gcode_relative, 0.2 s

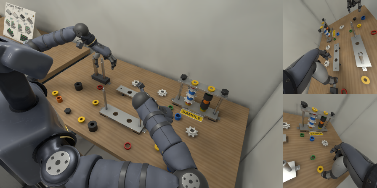R 489 -184 193, 5 10 -99, 91 -42 0, 49, tips 15 3 124, 15 91 126, 6 44 74, -10 40 66, -22 39 60. L 468 266 254, 0 0 -100, -74 67 0, 72, tips 15 -3 124, 24 -90 125, 6 -91 125, -10 -40 66, -22 -39 60. Camera 79 -514 849, 48 55 -69, 78 -62 4

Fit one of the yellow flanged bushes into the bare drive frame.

T1 G91 G1 X-2.8 Y-9.1 Z-43.1 A1.2 B-0.4 C-4.8 S49.5
T2 G91 G1 X-8.2 Y5.6 Z-10.7 A0.1 B-0.2 C-8.4 S72.6
